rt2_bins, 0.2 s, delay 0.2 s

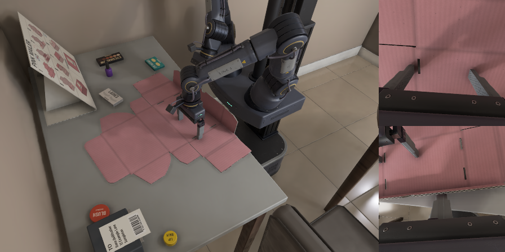R 347 34 65, 45 15 -88, 12 -99 -10, 0. L 465 181 15, 1 0 -100, 11 -99 0, 110. Base. Camera 832 794 800, -34 -58 -74, -86 50 1

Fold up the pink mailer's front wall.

0 139 129 121 128 128 128 255 128 128 128 128 128 128 0 128 128 128
